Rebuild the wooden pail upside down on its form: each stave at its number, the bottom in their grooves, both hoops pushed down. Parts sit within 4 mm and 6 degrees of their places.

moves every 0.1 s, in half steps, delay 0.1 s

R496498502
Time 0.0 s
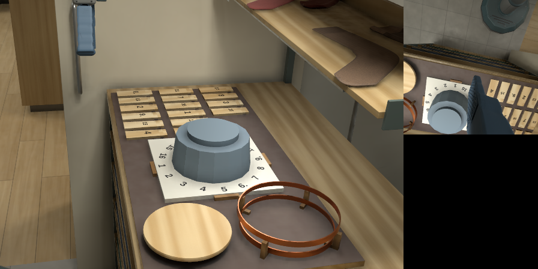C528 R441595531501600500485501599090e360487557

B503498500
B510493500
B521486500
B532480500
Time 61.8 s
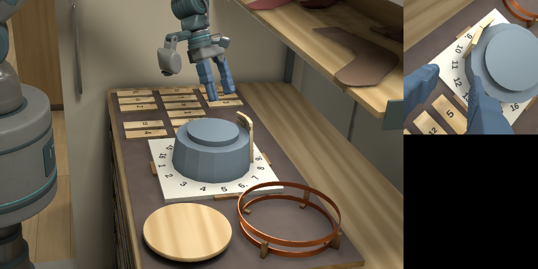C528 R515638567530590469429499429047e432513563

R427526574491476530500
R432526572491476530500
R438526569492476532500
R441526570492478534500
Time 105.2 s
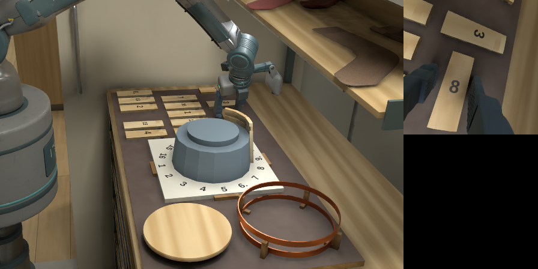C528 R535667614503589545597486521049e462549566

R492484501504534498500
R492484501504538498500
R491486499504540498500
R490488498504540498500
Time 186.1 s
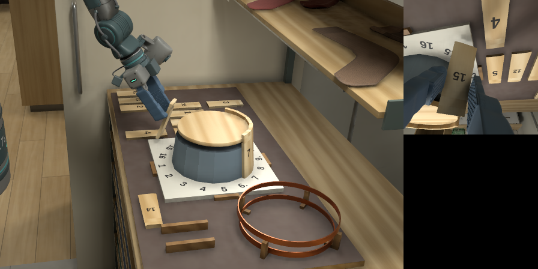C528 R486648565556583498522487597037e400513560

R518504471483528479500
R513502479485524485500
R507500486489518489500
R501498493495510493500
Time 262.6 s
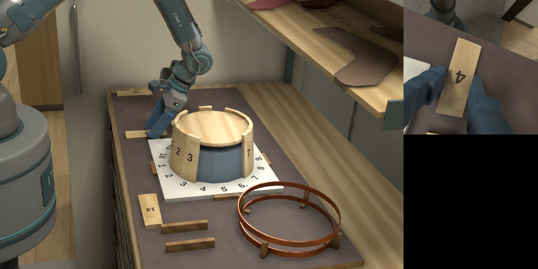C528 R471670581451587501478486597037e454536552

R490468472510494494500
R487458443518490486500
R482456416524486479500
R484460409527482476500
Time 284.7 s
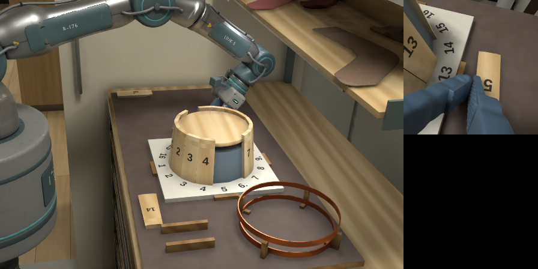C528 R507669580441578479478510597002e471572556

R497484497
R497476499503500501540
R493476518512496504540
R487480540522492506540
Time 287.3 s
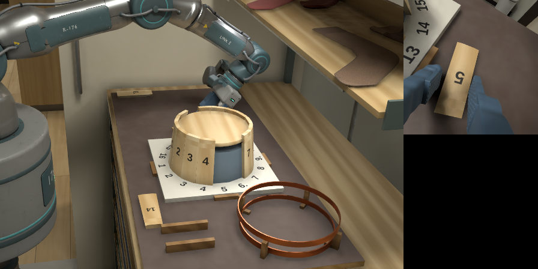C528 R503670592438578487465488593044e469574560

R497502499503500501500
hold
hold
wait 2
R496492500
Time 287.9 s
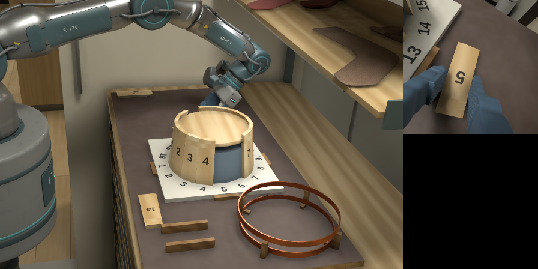C528 R503670592438578487465488593037e469575560

R496482500504498500500
R490476496512492502500
R479476491520486502500
R458472483528482505500
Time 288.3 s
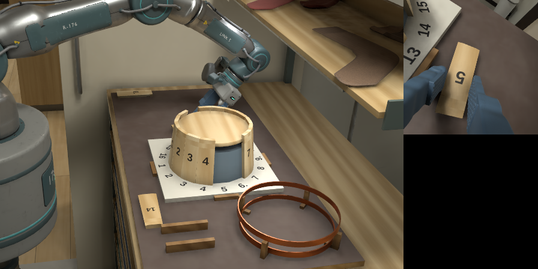C528 R502667592438578489462483591037e469571559

R441462473532478508500
R423452461532478510500
R414446449531478513500
R412440441531480513500
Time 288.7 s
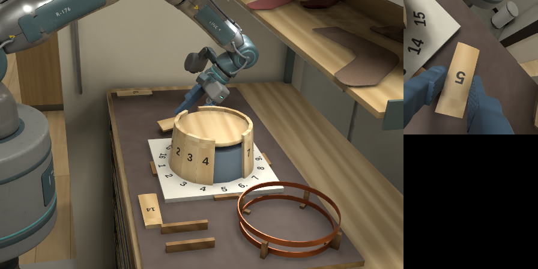C528 R489660586435576496451462578037e465555555

R416438433531484511500
R423438426532488508500
R432438420535490505500
R446438412536494502500
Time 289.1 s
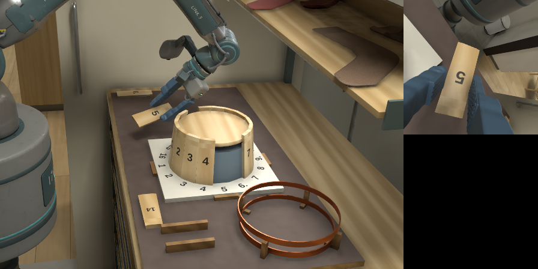C528 R473649573431572506446443562037e458536545

R458440409536498498500
R473444405538502493500
R488448405538506488500
R506456406537508485500
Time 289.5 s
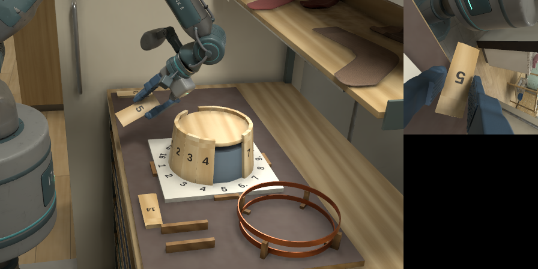C528 R466637555433571524443431544037e449521528

R521464411533508480500
R535472414531506476500
R545478416528504473500
R554488417527502471500
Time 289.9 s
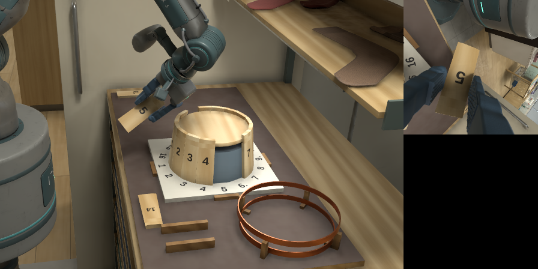C528 R471631537446571545434431530037e443514511

R562494420526500469500
R570502423525496468500
R575508430523494467500
R577514435521490467500
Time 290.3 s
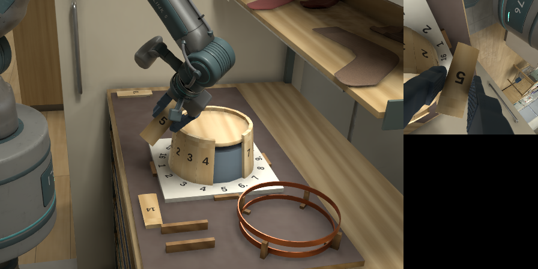C528 R484630520461572558420442517037e444515499

R577520442518488466500
R576526449518484466500
R573530456518482466500
R570534464517480469500
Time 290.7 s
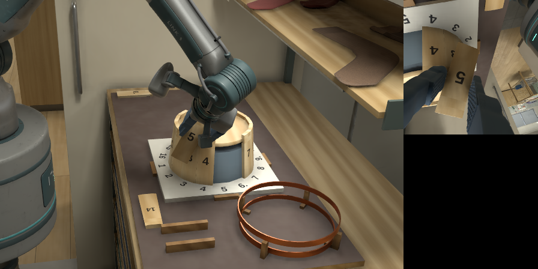C528 R500635508471571564408460502037e450523489

R566536472517480469500
R559538480518478471500
R550540485518478471500
R541538494519476473500
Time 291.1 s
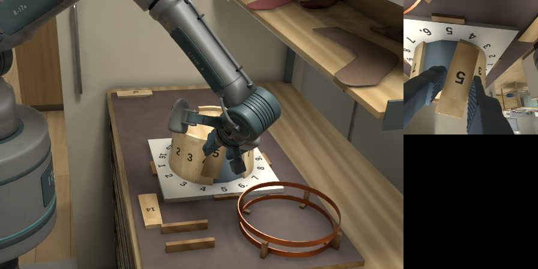C528 R513643502475568569403481483037e459535483

R530536500518476475500
R518526506516480480500
R506516508512488486500
R499504507507494491500
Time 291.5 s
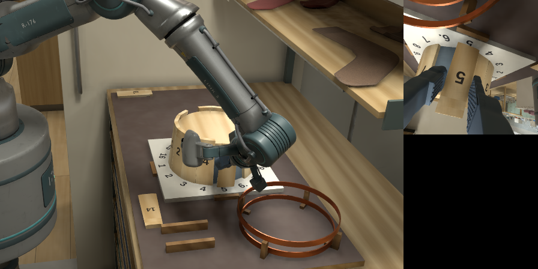C528 R519649502474563573406499467037e466547480

hold
hold
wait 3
R498498505
R499498507
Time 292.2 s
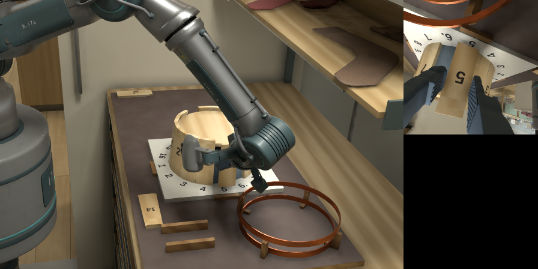C528 R519650502474562574406502466037e467548480

hold
hold
hold
R490502517498500501500
R485508532
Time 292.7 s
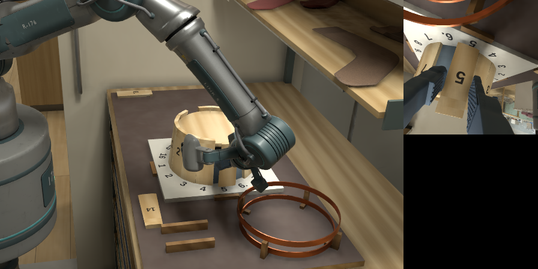C528 R519650503474562574406502466037e467548480

R483510533
R487506521
R492502508
R494502502500500500510
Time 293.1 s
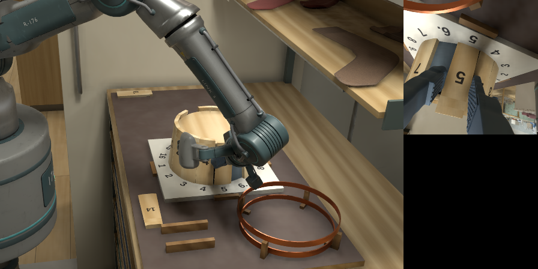C528 R517652508474563573406502465037e467547483

R496500502498500501508
R496498502
hold
hold
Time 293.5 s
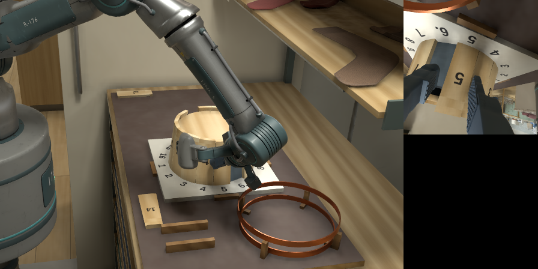C528 R516653508474563573406501466045e467546483

R496498500
R495498498
hold
R497496499
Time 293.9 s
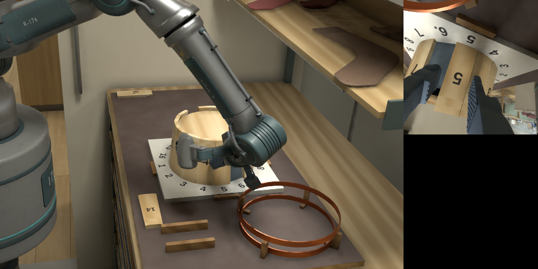C528 R516653508474563573406501466045e467546483

hold
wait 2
R500494489
R498492475499500498503
R474496459492500501500
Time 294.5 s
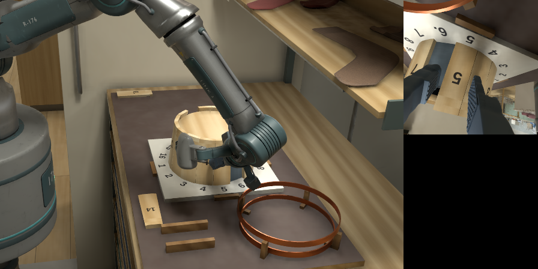C528 R516653507474563573406501465045e466546482

R442504455483502505500
R415514453475502508500
R404522451472502510500
R399526449470502506500
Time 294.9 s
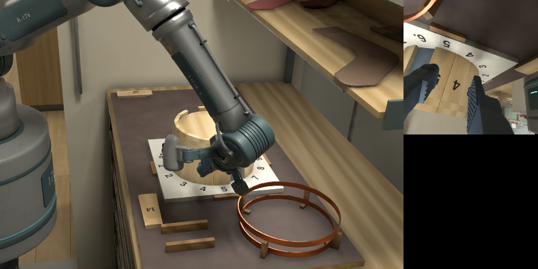C528 R507654498473569567406495467048e462541479

R400528449468504502500
R400528447471506497500
R405526449472506495500
R422524459478506494500
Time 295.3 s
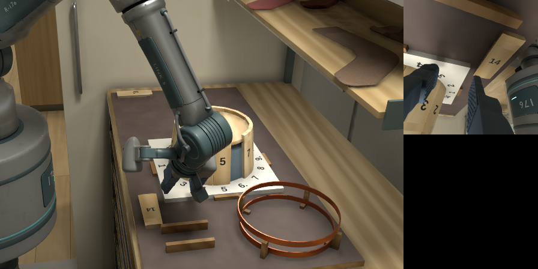C528 R487660488474581553405487472048e453530477

R448520474485504495500
R473514487491502499500
R491504495496500500500
R498498501
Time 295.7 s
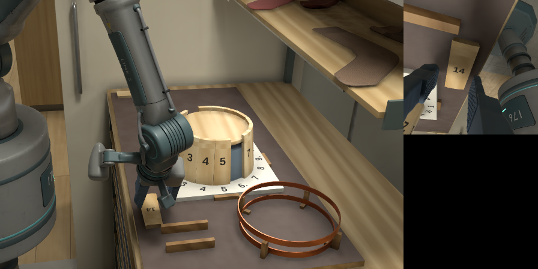C528 R475664481478587545403488477048e447526475

hold
hold
R499510503497502503500
R499524503496502506500
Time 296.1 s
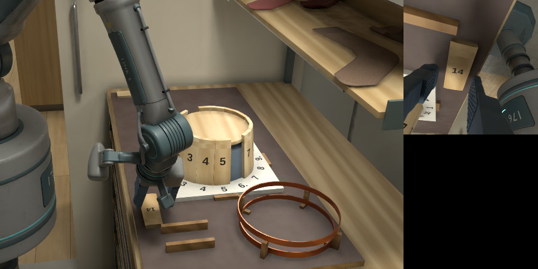C528 R475664481478587544403487477048e447526476

R499530503
R498526501
R498516501
R499510503
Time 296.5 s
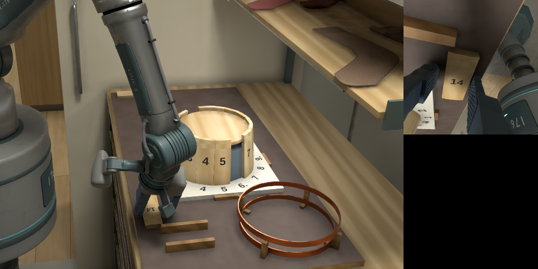C528 R476670481476587543404485478048e451530475

R499506503498500501479
R499506503
hold
hold
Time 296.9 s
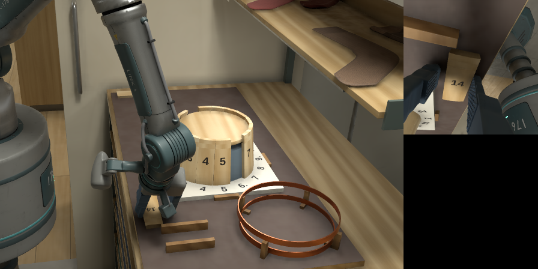C528 R477670481477588543403486478040e451530475

hold
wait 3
R494494502
R493482505
R494460516488498498500
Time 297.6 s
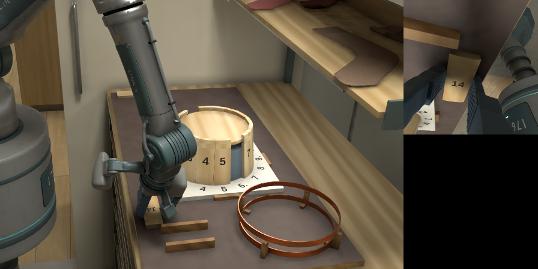C528 R476670481477587543404485478037e451530475

R495442530477494492500
R495430550467492488500
R494432563464490487500
R493436570463490485500
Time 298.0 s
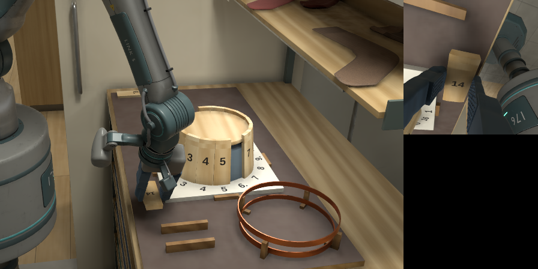C528 R476660487479593530404486477037e444518486

R493442572463490485500
R492448575463490485500
R493452577464490487500
R496458578464492487500
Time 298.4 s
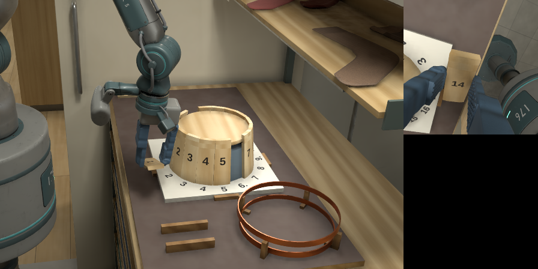C528 R475649501488599503404489474037e430505506

R498464579463492485500
R499472581463490485500
R502476582464490482500
R504482581464490482500
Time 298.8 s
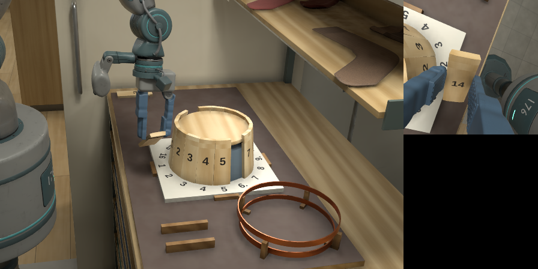C528 R475641518499597477405492470037e421502520

R508488581464490482500
R512496582464490482500
R515502583466490482500
R519508581466490482500
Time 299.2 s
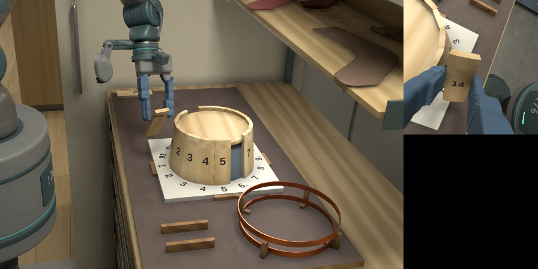C528 R477639535513587453407495465037e422505536

R524514579465490480500
R531522574465492480500
R535528568467490479500
R539534557467490479500
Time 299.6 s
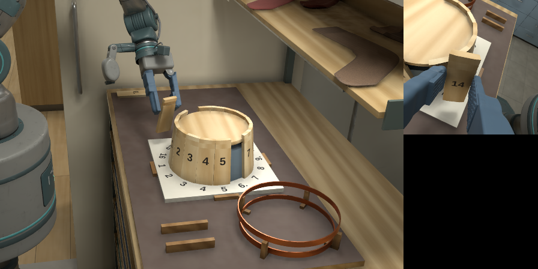C528 R482642552527571435408498460037e428516557

R541536546469490478500
R535528527474494480500
R524518510483494485500
R511506500492496492500
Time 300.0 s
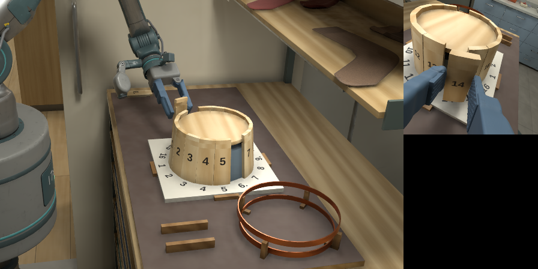C528 R490649562539551423411501455037e434534574

hold
R498498496500500500500
hold
hold
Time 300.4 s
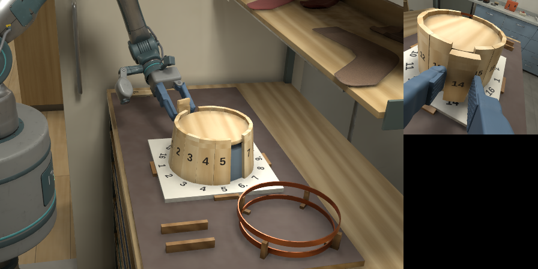C528 R491650562542547422411503454037e435537576

hold
hold
R500496494
hold
R500498494
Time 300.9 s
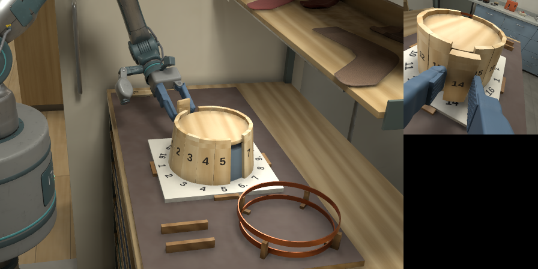C528 R491650562542547422411502454037e435537576

R498498496
hold
hold
R507504486499502498500
R516510476501502497500
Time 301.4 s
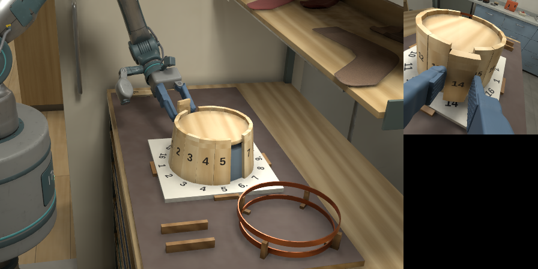C528 R491650561542547422411503454037e435537576

R517512473
R510506483
R502502490
R500500496500500500510
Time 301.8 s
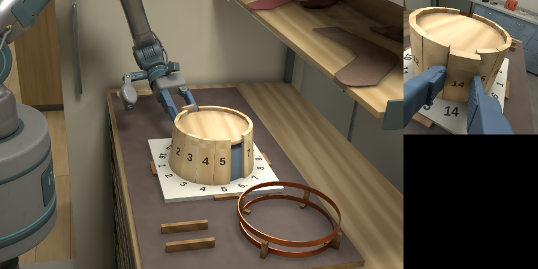C528 R495653557542546422411504455037e438538575

R499500498500500500508
hold
hold
hold
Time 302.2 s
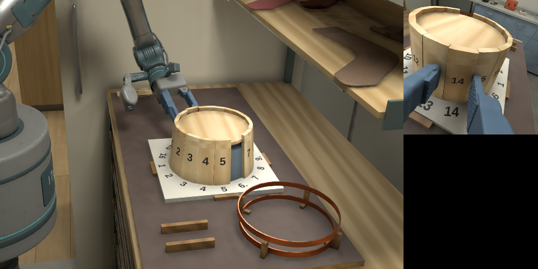C528 R495653557542546422411503455045e438539575

R495498498
R492498497
hold
hold
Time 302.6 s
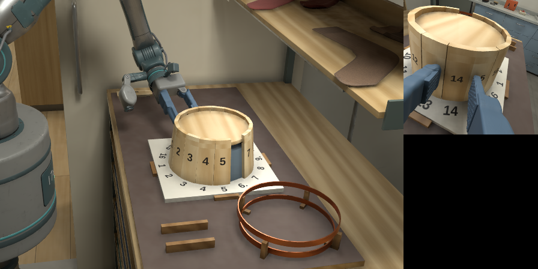C528 R494653557542546422411503455045e438539575

hold
R491494510
R484490520501500502503
R482490525505494511500
R485492521509488520500
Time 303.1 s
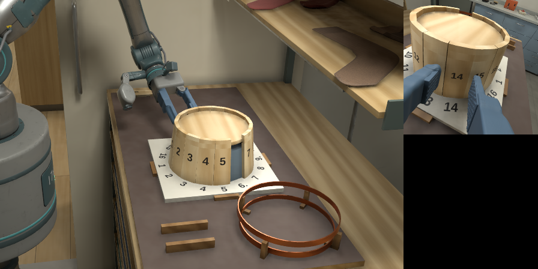C528 R493653559542547422411503454045e437538576

R484496528512484530500
R481498543514482533500
R476502556515482535500
R472502564514482533500
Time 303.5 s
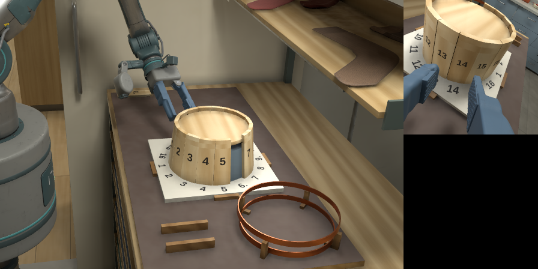C528 R490652566540559430417491445048e433532573

R470506569514482533500
R468508574515482535500
R467510577515480535500
R465510577515480535500
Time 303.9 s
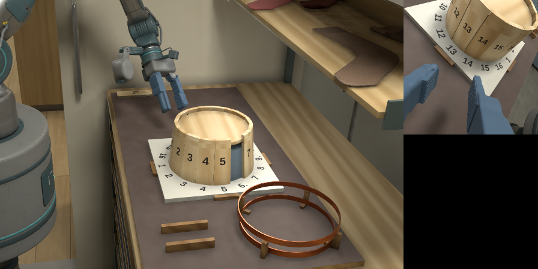C528 R484654580532574441428478434048e429529573

R463510578514480533500
R462512579514482533500
R462514579515480535500
R462512579517480534500
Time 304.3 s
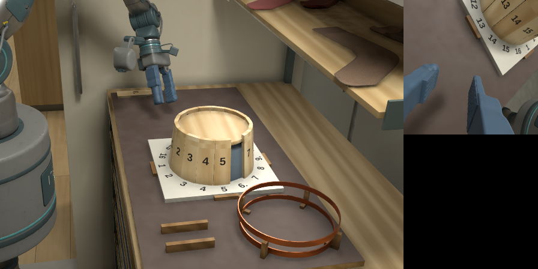C528 R477656597521585452445470422048e427530576

R463512578517480534500
R463512578514480533500
R464512576514480533500
R466510573514480533500
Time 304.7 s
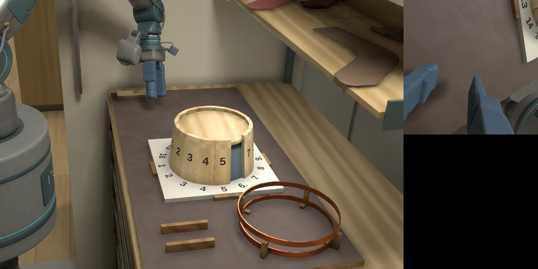C528 R470659613506592462465467412048e427534579

R466508569515480535500
R466508564515480535500
R469508561515480535500
R471508555514480533500
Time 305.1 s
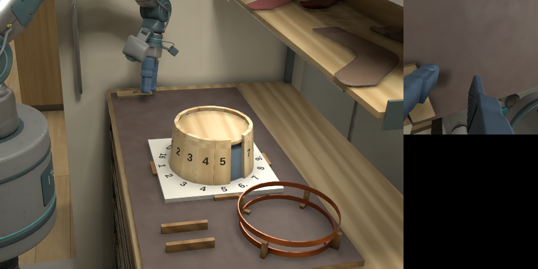C528 R463661628489595471486469406048e429541584

R475506549514480533500
R477504542514480533500
R482504534514480533500
R484504524511480532500
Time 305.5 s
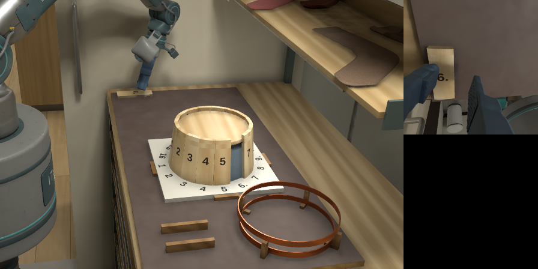C528 R458663639471593476507477403048e433550588

R490504513509484527500
R492502506509488520500
R496498500
hold
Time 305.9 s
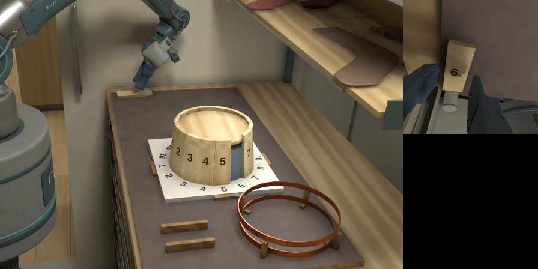C528 R456664643457588478522486403048e437559589

hold
hold
R499512498497500499500
R499524498497502497500
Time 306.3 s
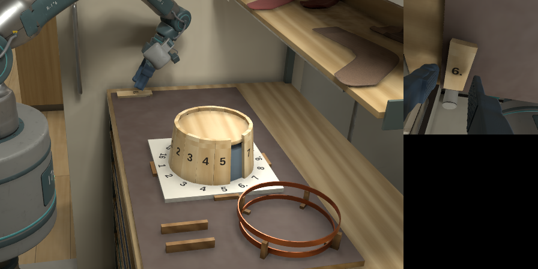C528 R456664643456587478523488403048e437559589

R497530499
R497522499
R497516499
R498510501
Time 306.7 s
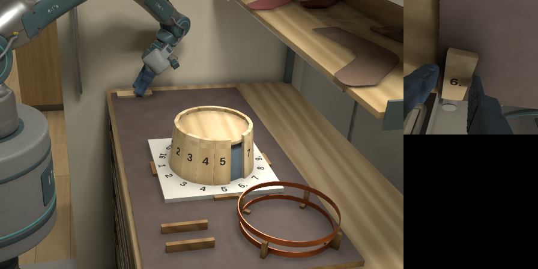C528 R456670643457587477522486403048e437563591

R497504499500500500479
hold
hold
hold
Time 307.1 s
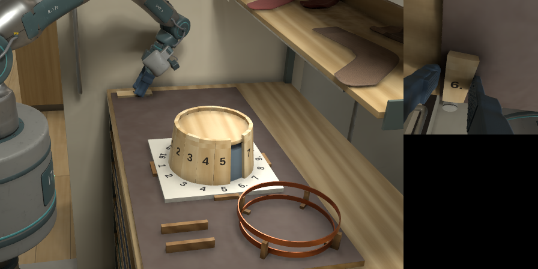C528 R456670645457587479522487403042e438564591

R500502485497500499500
hold
hold
hold
R497494497
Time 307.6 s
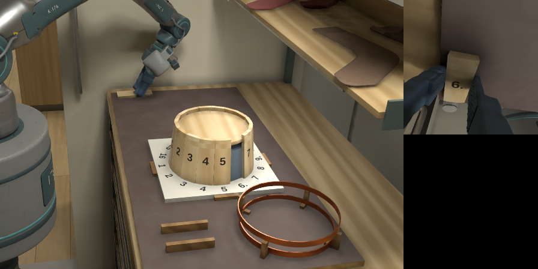C528 R456670644457588479522487403037e438564591

R499482492497498499500
R502458469495492493500
R506438441495486487500
R511428417494480481500
